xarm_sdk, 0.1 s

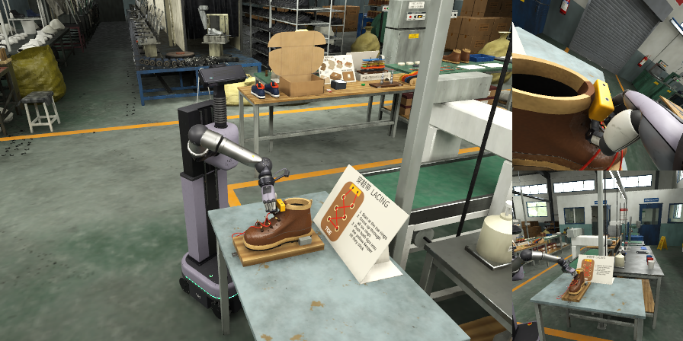R 619 -239 154, 32 5 -95, 57 -81 15, 0, tips 14 33 90, 16 44 92, 5 37 58, -8 34 51. Base. Camera 1423 -1220 968, -61 66 -44, 74 68 -1
arm.set_servo_cartesian([618.8, -238.9, 154.3, 171.2, -16.8, 37.4])
arm.set_gripper_position(0)
arm.move_thumb(14.4, 32.9, 90.1)
arm.move_index(15.8, 44.3, 91.5)
arm.move_middle(5.4, 36.8, 57.6)
arm.move_ring(-8.1, 34.5, 51.4)
base.move(0.0, 0.0, 0.0)

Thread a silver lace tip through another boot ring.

arm.set_servo_cartesian([618.4, -239.2, 158.2, 175.6, -28.7, 36.7])
arm.move_thumb(15.2, 34.4, 88.9)
arm.move_index(15.8, 42.6, 90.5)
arm.move_middle(5.3, 36.8, 58.4)
arm.move_ring(-8.1, 34.5, 51.5)
base.move(-0.1, -0.1, 0.0)
